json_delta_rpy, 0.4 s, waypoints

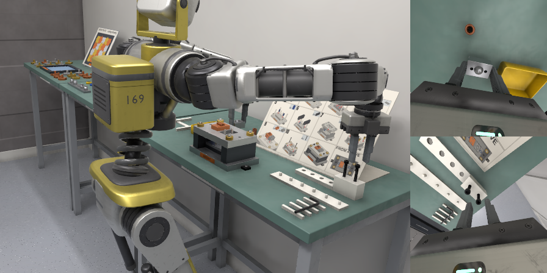R 458 -336 114, 0 0 -100, 90 -44 0, 28. L 506 269 45, 0 0 -100, -100 -4 0, 51. Base. Camera -422 -959 488, 51 80 -32, 85 -52 4

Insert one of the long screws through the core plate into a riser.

{"right": {"position": {"x": -0.3, "y": -0.2, "z": 0.2}}, "left": {"position": {"x": -45.4, "y": -50.9, "z": 74.2}, "rotation": {"roll": 0.0, "pitch": -0.2, "yaw": 0.5}, "grip": 0.36}, "base": {"forward": -0.3, "left": -0.1, "turn_left": 0.0}}
